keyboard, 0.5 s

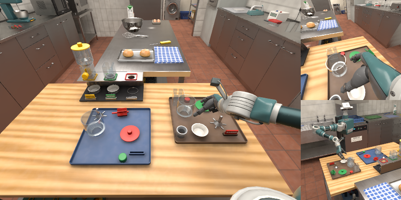R 227 450 463, -52 80 30, 58 7 81, 91, tips 15 -6 125, 24 100 126, 6 100 125, -10 40 66, -21 39 59. Base. Head -30 41. Camera 579, 0 66 76, 100 0 0

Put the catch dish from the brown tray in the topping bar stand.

> d9 f46 s46 i3 q4 j3
